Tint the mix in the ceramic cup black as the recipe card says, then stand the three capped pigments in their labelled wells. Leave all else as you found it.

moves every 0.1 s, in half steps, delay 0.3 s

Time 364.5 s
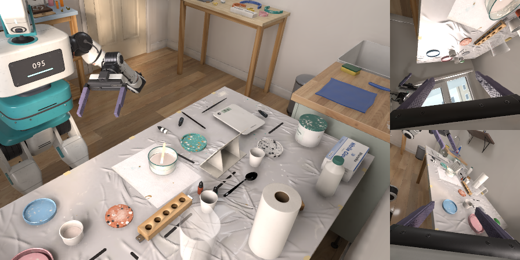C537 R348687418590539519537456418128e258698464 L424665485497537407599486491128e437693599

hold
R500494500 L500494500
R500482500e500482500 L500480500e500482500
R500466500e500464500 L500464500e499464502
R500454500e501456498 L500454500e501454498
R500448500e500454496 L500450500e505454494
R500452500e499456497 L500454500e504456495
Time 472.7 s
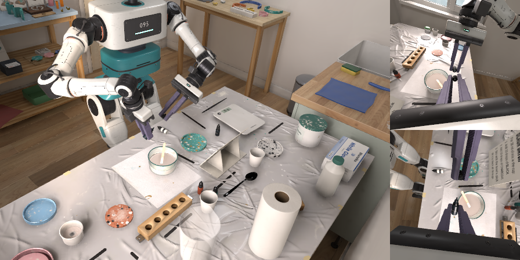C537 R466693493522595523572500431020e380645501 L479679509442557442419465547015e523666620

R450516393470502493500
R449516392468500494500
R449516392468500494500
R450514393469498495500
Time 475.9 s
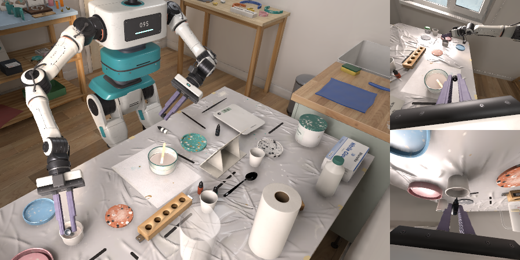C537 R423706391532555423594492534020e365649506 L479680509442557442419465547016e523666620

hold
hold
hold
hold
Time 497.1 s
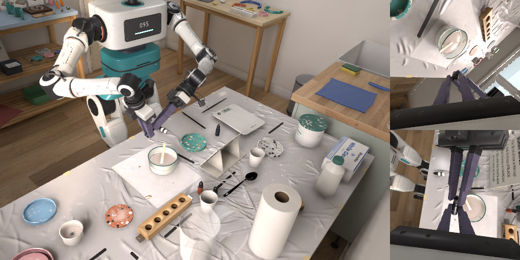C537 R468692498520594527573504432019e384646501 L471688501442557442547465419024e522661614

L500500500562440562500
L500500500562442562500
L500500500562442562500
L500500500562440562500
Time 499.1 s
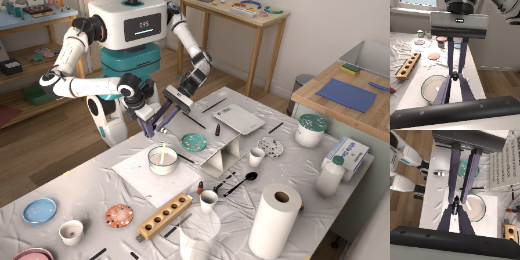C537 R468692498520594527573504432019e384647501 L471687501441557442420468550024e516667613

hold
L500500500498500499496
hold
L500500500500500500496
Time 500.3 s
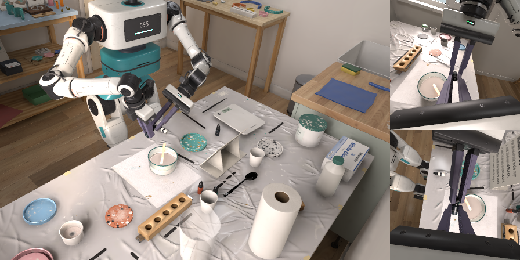C537 R468692498520594527573504432019e384647501 L471687501442556442419465547015e516667613

L500500500495504496500
L500500500474526475500
L500500500450548450500
L500500500440558439500
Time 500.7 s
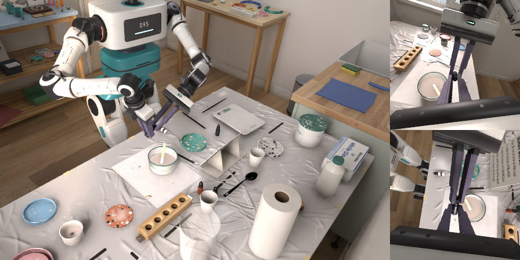C537 R468692498520594527573504432019e384647501 L471687501442556442419466548015e517667613

L500502500438560438500
L500500500438560438500
L500502500438560438500
L498500499438560438500
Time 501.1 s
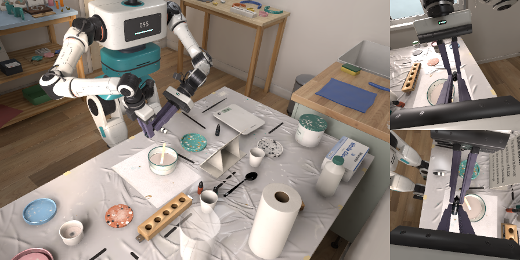C537 R468692498521594527573503431019e384647501 L472687501441556442439516578015e518665614

L500502500438560438500
L498500499436560437500
L498500499436560437500
L498500499438560438500
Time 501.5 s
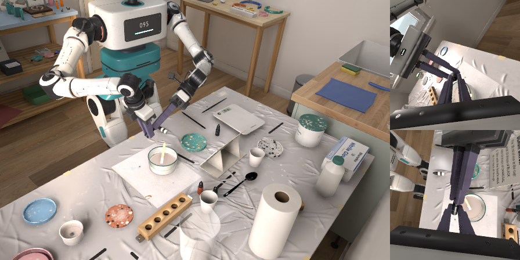C537 R468693498521594527573503431019e384647501 L472687501441557442496569572015e520664614

L498502499438560438500
L498502499438560438500
L498502499438560438500
L498500499438560438500
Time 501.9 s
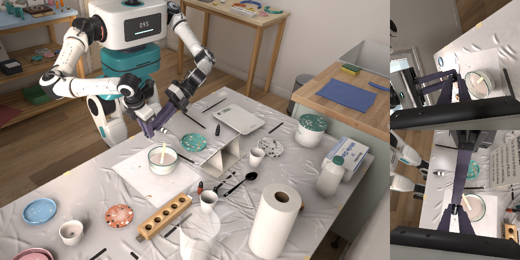C537 R468693498521594527573503431019e384647501 L472687501442557442556580521015e521663614

L498500499438560438500
L498500499436562437500
L498502499438562438500
L499502497438560438500
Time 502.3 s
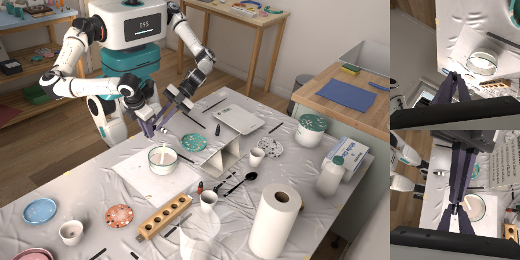C537 R468693498521594527573503432019e384647501 L472687501442557442581540458015e522662614

L498502499438560438500
L498502499438560438500
L498502499438560438500
L499502497438560438500
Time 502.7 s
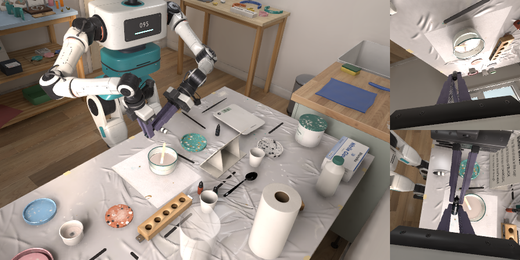C537 R468693498521594527573503431019e384647501 L471687501441556442556476421015e522661614

L499502497438560438500
L498500499436560437500
L498500499436560437500
L498502499438560438500
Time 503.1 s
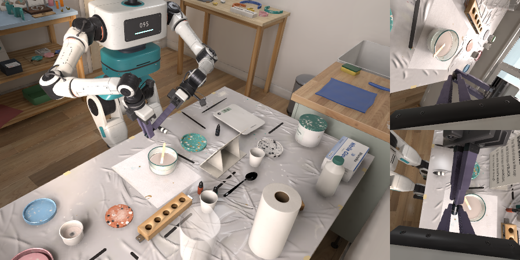C537 R468693498520594527573503431019e384647501 L471687501441556442496426433015e523660614

L498502499444556441500
L496502498464534463500e495504497
L498502499488512488500
L498502499
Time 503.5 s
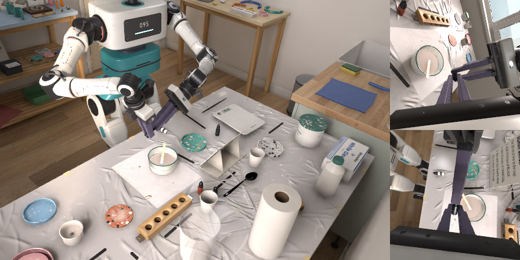C537 R468693498521594527573503431019e384647501 L472687501441556442439422486015e523660614

hold
R502498501500500500515
R502498501500500500511
hold
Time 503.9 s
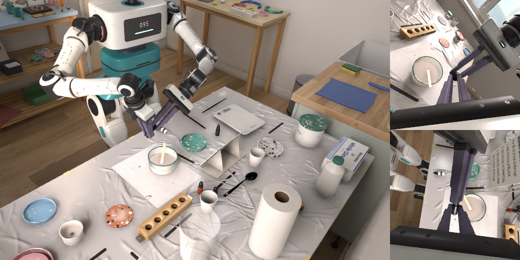C537 R468693498520594527573504432019e384646501 L471687501441556442430428501014e523660614

hold
hold
hold
R498498499
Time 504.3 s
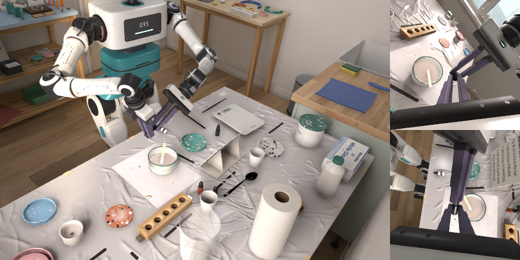C537 R468693498520594527573504432023e385646501 L471687501441556442430429501014e523660614

R495486496
R494470493
R492454490
R491448487
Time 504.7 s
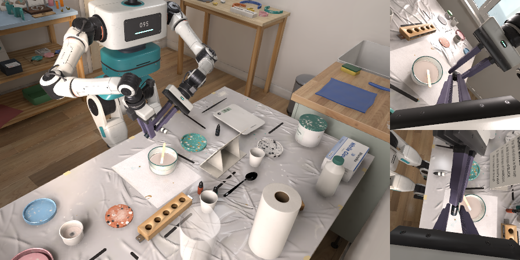C537 R468692498520594527573504432030e385646501 L471688501441557442430428501014e522660614

R493464490
hold
hold
hold
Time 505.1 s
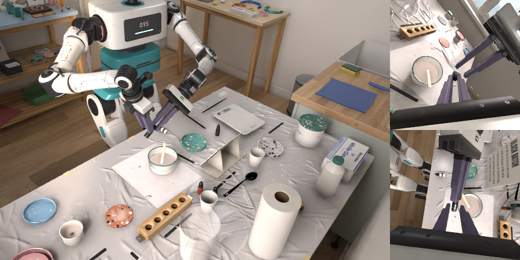C537 R466682496520594527573504432030e385642500 L471688501441556442430428501014e522660614

hold
R513508510488488501497 L520498523508492502500
R527514522475474502497 L543496546519482507500
R539520529464464506500 L562494566526474510500
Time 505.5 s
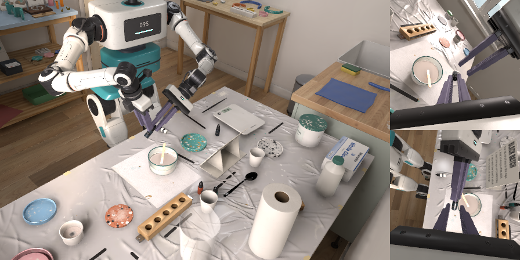C537 R466682496520594527573504432030e385642500 L471688501441556442430428501014e522660614

R545528532456456508500 L573496580533468511500
R547536533455452512500 L578496585534464512500
R544538529458452516500e574492508 L579496585533462511500
R535540519466458517500e565484508 L579494585533462511500
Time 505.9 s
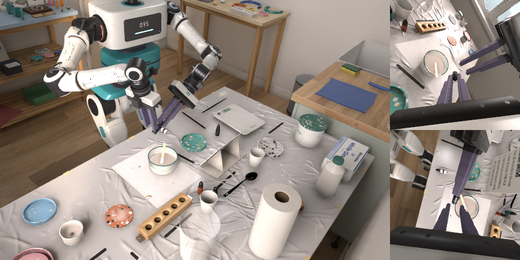C537 R473685500513599510586494449027e395642500 L482687512448563442436427479014e533658626

R524540509471466515500 L579494585530460512500
R513534501479474512500 L579494585528460511500
R503522497487482509500 L579494585529458509500
R500510496493492506500 L579494585527456508500
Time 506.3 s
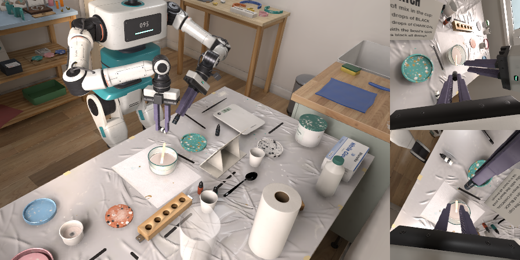C537 R482694506502599483598495483027e409641502 L500685531459573444453431444014e543654642

L579492585524456509500
L581492586523456508500
R500500500 L581494586521456507500
L579494585521454507500
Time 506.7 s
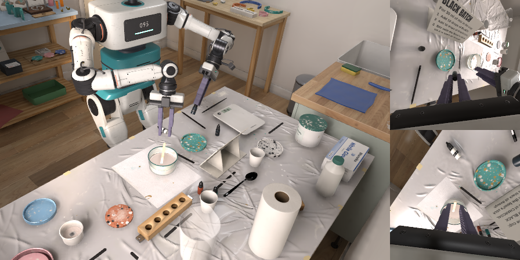C537 R483698505498597474600500495027e412641503 L517684550472581448481443420014e547648659

L578494585519454507500
L568492576515458505500
L556494564512464503500
L543496544508474502500
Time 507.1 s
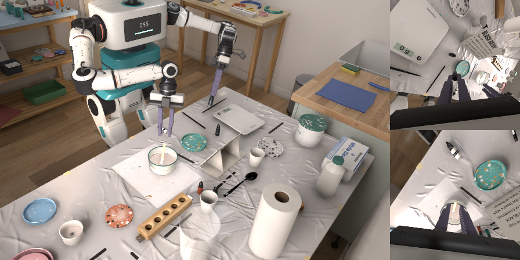C537 R483698505498597474600500495027e412641503 L535682569485587454514456412014e548642675

L529498529504484502500
L515500516502492501500
hold
hold
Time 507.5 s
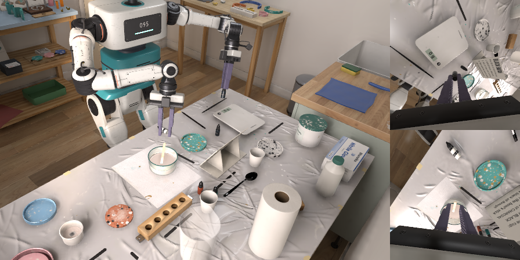C537 R483698505498597474600500495027e412641503 L547681582493590458536463415014e546639683

hold
hold
hold
hold
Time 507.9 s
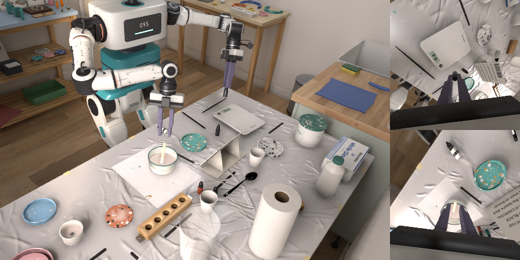C537 R483698505498597474600500495027e412641503 L548681583494590458539463415014e546639684

R501510498
R500520496
R499530493
R498534490
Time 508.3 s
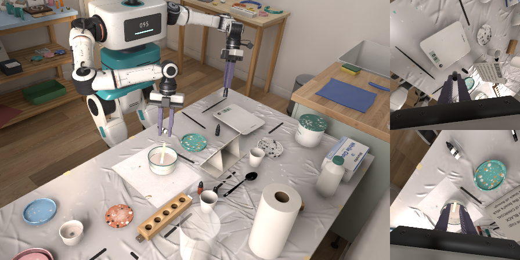C537 R483699505498597474600500495027e412641503 L548681583494590458538463415014e546639684

R498534490
R499528493
R500520496
R501512498
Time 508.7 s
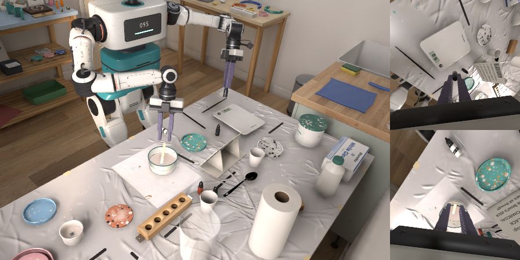C537 R482705503498597474600501495027e410644503 L548681583494590458538463415014e546639684

R501506498500498500500
hold
hold
R500500500500500500493
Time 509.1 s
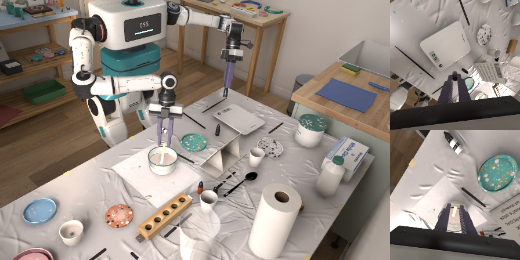C537 R482709503498597474600500495027e410645503 L548681583494590458538463415014e546639684

hold
hold
hold
R500500500500500500493
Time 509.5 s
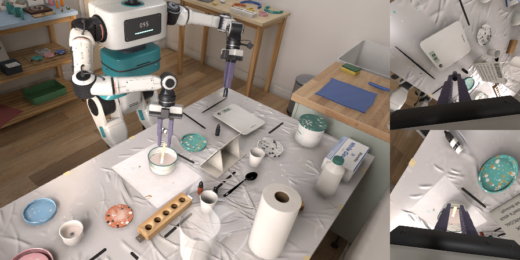C537 R482709502498597474600500495027e410645503 L548681583494590458538463415014e546639684

R500500500500500500493
R500500500500500500494
R500500500500500500495
R500500500500500500497
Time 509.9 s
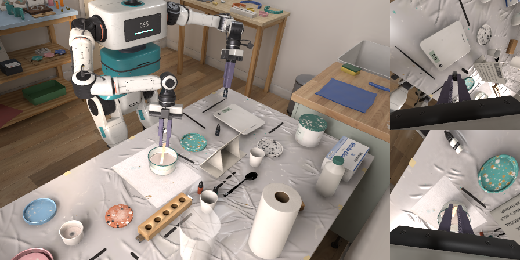C537 R482709502498597474600500495013e410645503 L548681583494590458538463415014e546639684

hold
R500500500500500500497
hold
hold
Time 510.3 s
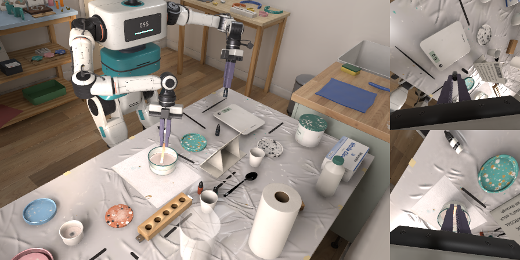C537 R482709502498597474600500495009e410645503 L548681583494590458538463415014e546639684

R500486500
R500470500
R500456500
R500446500
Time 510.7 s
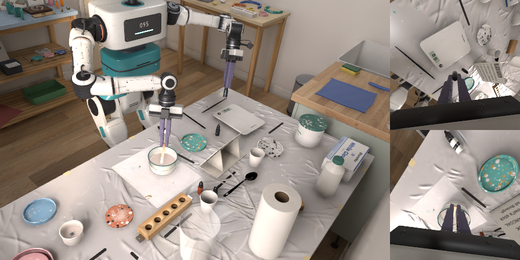C537 R482709502498597474600501495009e410645503 L548681583494590458538463415014e546639684

R500438500
R495436496499506497500e497462492
R481440465494528489500e474454486
R463446432492552479500
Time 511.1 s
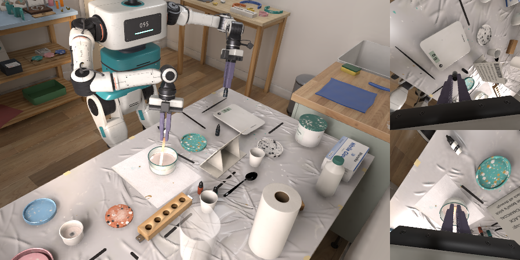C537 R482699502499597474600500496009e411640502 L548681583494590458538463415014e546639684

R451460416492562474500
R446472407491562472500
R447478405492562470500
R447480405493562468500
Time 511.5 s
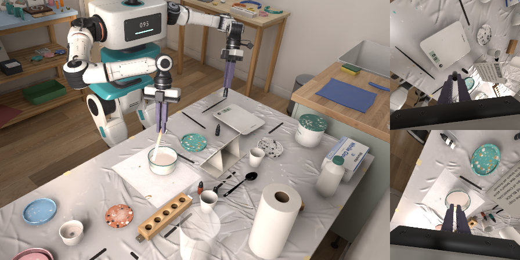C537 R477686492502595470594488469009e400633499 L548681583494590458538463415014e546639684

R447484405493560468500
R445486404494560466500
R445486404494560464500
R445488404495558463500
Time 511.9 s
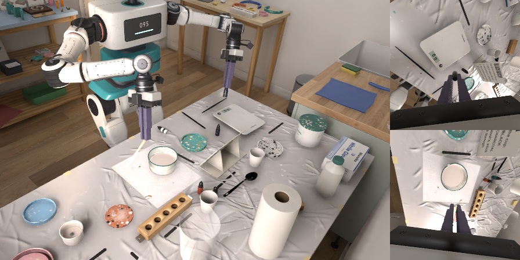C537 R465681471508592462564466431009e384633498 L548681583494590458538463415014e546639684

R447488405495556463500
R445490404498556462500
R445492404499556460500
R445492404500556458500
